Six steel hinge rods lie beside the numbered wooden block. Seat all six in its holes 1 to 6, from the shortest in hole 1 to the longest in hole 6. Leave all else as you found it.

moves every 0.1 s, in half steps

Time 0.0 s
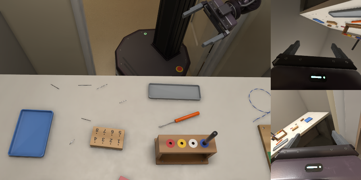C561 R464648456456520412419534548110e486586576 L555641383413515452550522416110e630558407

L499498503500500500460
R499500503 L498500501500500500460
R499500503 L495500499499500498460
L483500494498500497500
L468498486497500495500
L452496475498500492460
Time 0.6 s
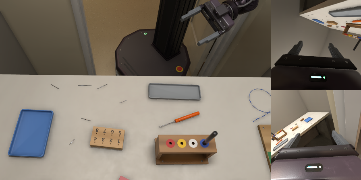C561 R464648456456520412419534548110e486586576 L551641381414516452550520416083e629558405

L438496462499498491460
L427494452499496491460
L418492444498496489460
L410490435498496489470
L404490429500494488500
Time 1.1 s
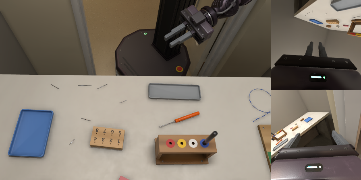C561 R464648456456520412419534548110e486586576 L530639366417523449554514417011e623558396

L400488427502492487500
L398486423502492487500
L399486420502494487500
L401488419503492486500
L405488422505490485500
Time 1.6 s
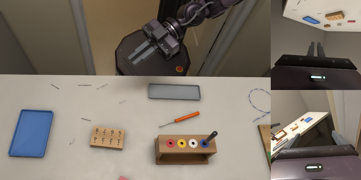C561 R464648456456520412419534548110e486586576 L502636344424533444562509422010e613567390

L408488424505490485500
L417490426506490487500
L424492431506488487500
L435494441508488486500
L444496449510488485500
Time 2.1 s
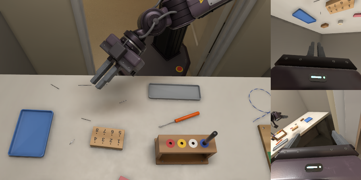C561 R464648456456520412419534548110e486586576 L479634324436545438570504429010e595579386

L459496459508488486500
L475498470509488488500
L490500483507488489500
L497500490507490491500
L501502497506494494500
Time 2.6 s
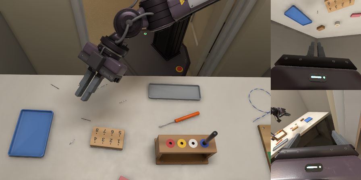C561 R464648456456520412419534548110e486586576 L473634316447556436578500437010e583583384

L503500498502496496500
hold
hold
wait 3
L502496503
hold
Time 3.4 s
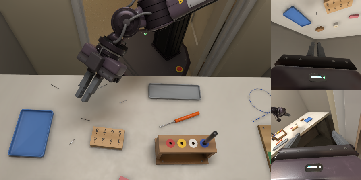C561 R464648456456520412419534548110e486586576 L473635315450558436579500439010e582583384

hold
hold
R501504502 L500502504
R501514502e500516500 L500512504e495520503
R501526502e498530501 L501526502e495536503
R501538502e500540500 L501540502e496542500
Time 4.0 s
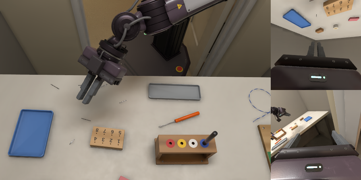C561 R464652456457520412419534548110e487590576 L473639316450559436579500439010e582587384

R501548502e501544495 L501548502500500500500e494542501
R501550502e501544495 L501546502e494542501
R501542502e501542497 L501540502e496540500
R501534502e498538501 L501532502e497540499
R501534502e498538501 L501532502e497540499
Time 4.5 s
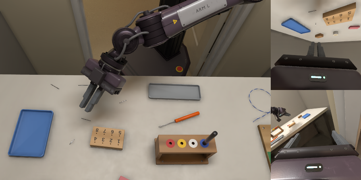C561 R464664456456520412419534548110e487601575 L473651316450559436579500439010e582598385

R502538503e500540500 L501536502e497540499
R501540502e500542500 L501540502e497540499
R501540502e499542498 L501538502e497542499
R501540502e499540498 L501538502e497542499
R499538503e500540500 L502538503e497540499
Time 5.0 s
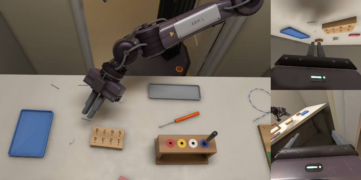C561 R464676456456520412419534548110e487612575 L473663315450559436579500439010e582609384

R501532502e498538501 L502532503e499540498
R501524502e496534505 L501522502e501536497
hold
hold
hold
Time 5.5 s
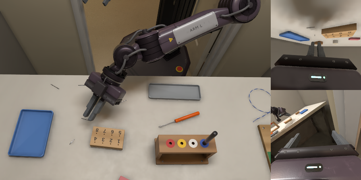C561 R464680456456520412419534548110e486619576 L473667315451559436579500439010e583616384

hold
hold
L482512481
L463524461500498500500
L458528457
L464528463
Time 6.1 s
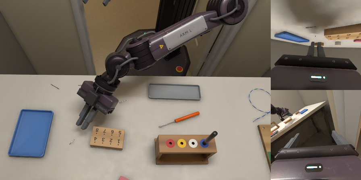C561 R464680456456520412419534548110e487619576 L468670310451559436580500439010e572618383

L472528468
L476528472
L484522481
L491516493500498500500
L497514499
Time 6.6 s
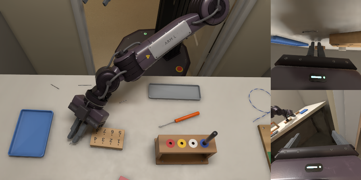C561 R464680456456520412419534548110e487619576 L461679302452559435580500440010e560618383

L500512500
hold
hold
hold
hold
L503506501502500499490
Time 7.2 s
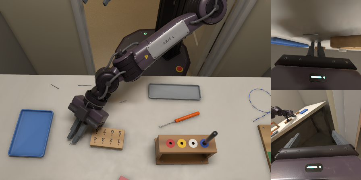C561 R464680456456520412419534548110e487619576 L460679302451558435580500440010e559618384

hold
hold
hold
hold
hold
L501506502503502498500
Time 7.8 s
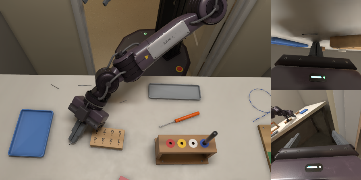C561 R464680456457520412419534548110e487619576 L461679302452559435580500440001e559618384

L501506502508502493500
L501506502508500493500
hold
hold
L502498503
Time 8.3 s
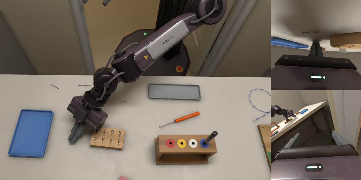C561 R464680456456520412419534548110e487619576 L460679302453562437580500440001e558617383

L504488502503498501500
L509470499509492507500
L520456498514484515500
L530454496527468530500e524516513
L538460494540454544500e516526527
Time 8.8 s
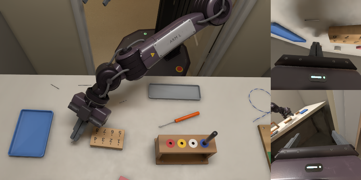C561 R464680456457520412419534548110e486619576 L463673301454564439585512448001e564618384

L545466494547444551500e510530536
L551472493552438555500e503532540
L554476493553436554500e494534545
L557478494552434553500e482532548
L558482496551432551500e471530550
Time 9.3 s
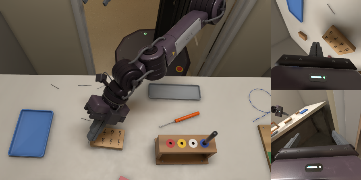C561 R464680456457520412419534548110e487619576 L478664299454569444571567524001e564627396

L558486496550432549500e460526547
L555488498550432549500e449518544
L548488499552432548500e442510539
L542492500551430546500e438504532
L539496503550428545500e437498528
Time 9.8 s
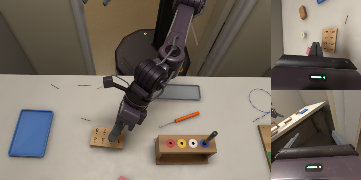C561 R464680456456520412419534548110e486619576 L493662298455574450501557582001e550632408

L530498503550428545500
L521500504549430543500
L510502506542436535500
L506502506534446529500
L502500503523462519500
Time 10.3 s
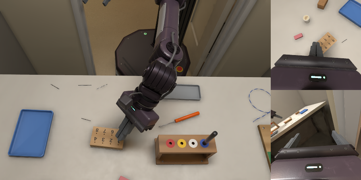C561 R464680456456520412419534548110e487619576 L497663299456577454440512579001e537630413

L501500502513478511500
L499500503508490505500
hold
hold
hold
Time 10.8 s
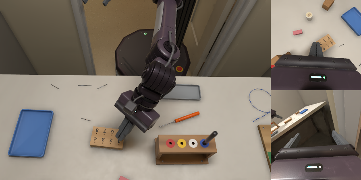C561 R464680456456520412419534548110e487619576 L497663299457579455428500569001e535629413

L503516501
L503534501
L501536502
L500528500498500501500
L501520502
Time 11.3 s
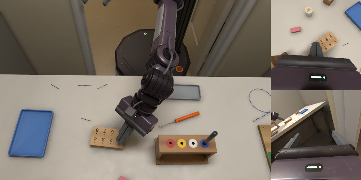C561 R464680456457520412419534548110e487619576 L497671299457578455428500569001e536629413

L501512502
L501508502
hold
L501502502
L501502502
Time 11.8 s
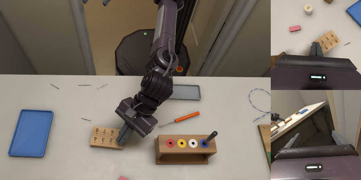C561 R464680456456520412419534548110e487619576 L497673299457578455428500569001e536629413

hold
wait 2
L501502502
L501504502
hold
hold
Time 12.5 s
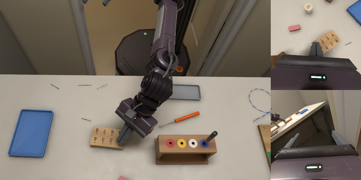C561 R464680456456520412419534548110e487619576 L497674299457578455428500569001e537630413

hold
L501498502500500500510
L501498502500500500509
hold
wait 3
L501496502500498500500
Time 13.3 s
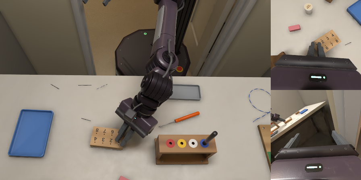C561 R464680456456520412419534548110e487619576 L497674299457578455428500569010e537630413

L502494503500496500500
L505490509500490500500
L509484515500480500500
L512480521496480498500
L515480526494488494500
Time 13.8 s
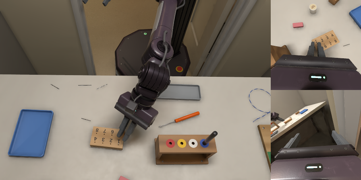C561 R464680456456520412419534548110e487619576 L499671303464578449420502559010e538632418

L517484532487504487500
L518486534481522476500
L520490534477536469500e552520532
L523492535471546464500e560518530
L523496538469554460500
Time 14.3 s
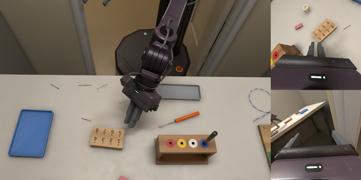C561 R464680456457520412419534548110e487619576 L504668311469576442440531573010e551637427

L522496541469556460500
L520496542470558457500
L518498543470560457500
L518500543468562458500
L516502542468566458500
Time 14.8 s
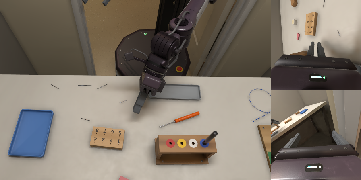C561 R464680456457520412419534548110e486619576 L510668324464571439512568572010e575638433

L515502540465566458500e588482499
L514504538464568459500e589474493
L510504541464570459500e590466483
L508504537462572460500e586460477
L504506535459574462500e582454470
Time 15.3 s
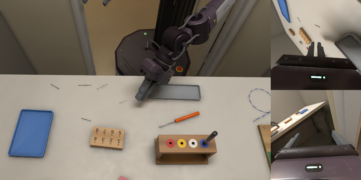C561 R464680456457520412419534548110e486619576 L512669334452566443573567516010e600630430

L502506531457576463500e574450463
L500508531453578465500
L498508524450578467500
L496508521451576469500
L496506516451572473500
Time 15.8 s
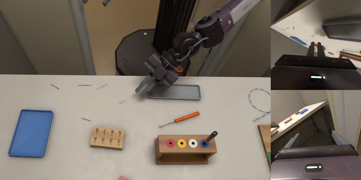C561 R464680456457520412419534548110e486619576 L512672340436562454574534442010e617615417

L496506512457562479500e518462456
L495504508463550485500
L497502507472536489500
L499502505483522494500
L499500503491512496500
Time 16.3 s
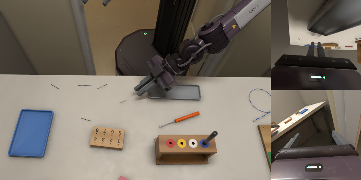C561 R464680456456520412419534548110e486619576 L511673342427559465544501410010e620607408

hold
L501498502500502500500
hold
hold
L480504493
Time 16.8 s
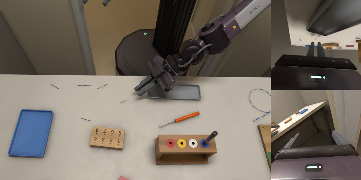C561 R464680456456520412419534548110e486619576 L511674342427559466542500409010e620607407

L459512485
L454516481
L463518485
L477516493
L489512497498500501500
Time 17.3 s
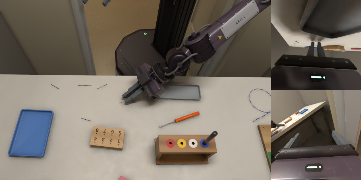C561 R464680456456520412419534548110e486619576 L501678338427559466542500409010e611613402

L496508500
L499506503
hold
hold
L501502502500500500490
hold
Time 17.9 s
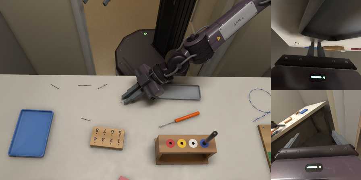C561 R464680456457520412419534548110e486619576 L500680337426558466542500409010e610614402

hold
hold
hold
hold
L501502502502500496500
L501502502504500491500
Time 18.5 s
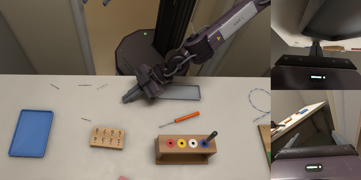C561 R464680456456520412419534548110e486619576 L500680337427559466542500409001e610614401

L501502502504500491500
hold
L501502502501500497500
hold
hold
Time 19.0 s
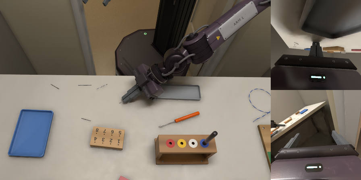C561 R464680456456520412419534548110e486619576 L500680337429563467542500409001e610613400

L501496502
L500488500
L500472496504496502500
L499464491509488504500e500500500
L498462480523474507500e490514506
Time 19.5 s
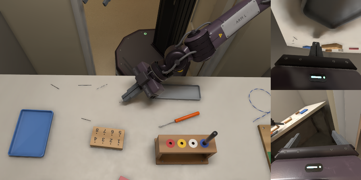C561 R464680456456520412419534548110e486619576 L500674335430563466548506412001e610612400

L495462473537458515500
L493466465548442522500
L494470459557432525500
L495472456559426528500
L494476455557426529500e437544515
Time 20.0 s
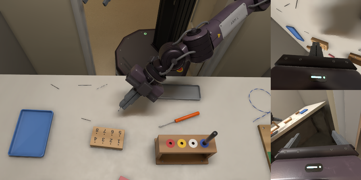C561 R464680456456520412419534548110e486619576 L498666325437566459578549460001e601621403

L493480453554426533500e428544512
L493480453553424534500e423538508
L494482455553422534500e421532508
L492484456551422535500e415526506
L492488458548422537500e415522509
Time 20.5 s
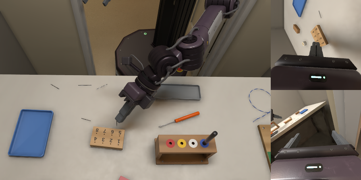C561 R464680456456520412419534548110e486619576 L496662312448571452554571545001e579631405

L491490461546422538500e416516511
L490492464544420539500e420510510
L490494468541420538500e426504509
L492496475540420539500
L492496479538420540500
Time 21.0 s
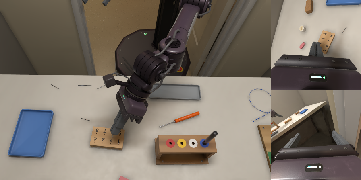C561 R464680456456520412419534548110e486619576 L493661302459574448477547585001e558634409

L494498485536420541500
L493502492532422539500
L495504499527434533500
L498500501520448525500
L500500500513464518500
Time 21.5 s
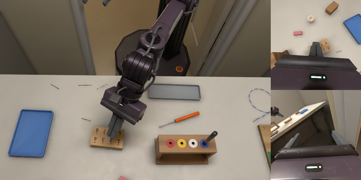C561 R464680456456520412419534548110e487619576 L491661300469578446416504554001e548633411

L498500501506480510500
L501498502503490505500
L501498502
hold
hold
hold
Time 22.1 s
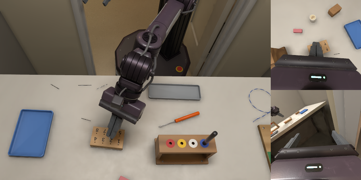C561 R464680456456520412419534548110e487619576 L491662300470578445412500548001e546632411

hold
L503516501
L503534501
L502540503
L501532502
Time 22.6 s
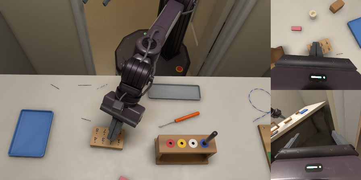C561 R464680456457520412419534548110e486619576 L491669300470578445412500548001e546633412

L501522502
L501512502
L501506502
L501504502
L501504502
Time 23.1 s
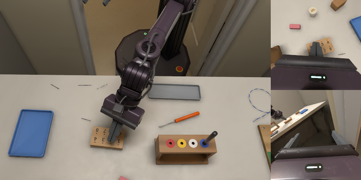C561 R464680456456520412419534548110e486619576 L491672300470578445412500548001e547633412

hold
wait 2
L501500502
L501504502
L501506502
L501506502
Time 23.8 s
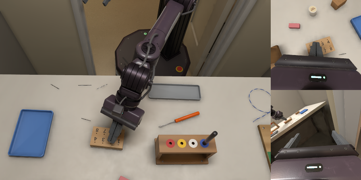C561 R464680456456520412419534548110e486619576 L491673300470578445412500548001e547633412

L501506502
hold
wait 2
L503498501500500500510
L503498501500500500509
hold
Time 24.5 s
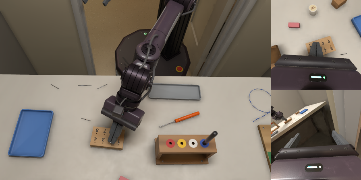C561 R464680456456520412419534548110e486619576 L491674300470578445412500548001e547633412

hold
hold
hold
L497490499
L493478492
L487468489504496507500
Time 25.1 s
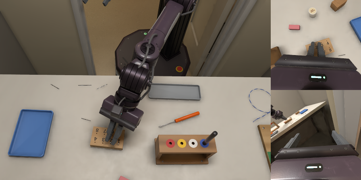C561 R464680456456520412419534548110e486619576 L490672299470578445412500548010e546632411

L480464493512486521500
L474466499528472539500
L472472507544458555500
L472478519559450560500
L474484527569448557500
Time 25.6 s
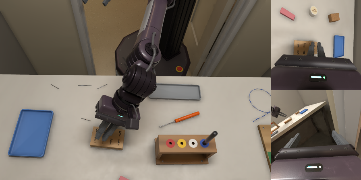C561 R464680456456520412419534548110e487619576 L484665299453578459412454512010e529625410

L478490534575448548500
L483498538579448539500
L488504542582448528500
L496508544586448519500
L501512544587450509500
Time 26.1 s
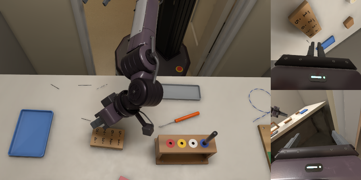C561 R464680456456520412419534548110e487619576 L479665311438578496450456425010e519614403

L505518539583452499500
L508518530570460493500
L508512521549472492500
L505506513526486494500
L504502507
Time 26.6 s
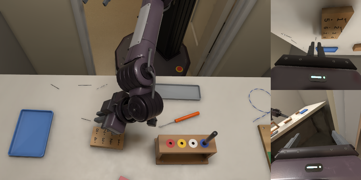C561 R464680456457520412419534548110e487619576 L480669317440578517473500404010e523610393

L502498503500500500500
hold
hold
L481512507
L462524511
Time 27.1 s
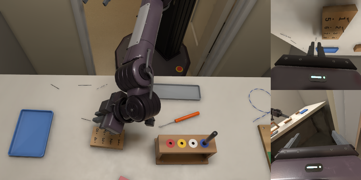C561 R464680456456520412419534548110e487619576 L477671318439578517473500404010e523609393

L459530513
L467532511500500500500
L476528507
L489522504
L498516504
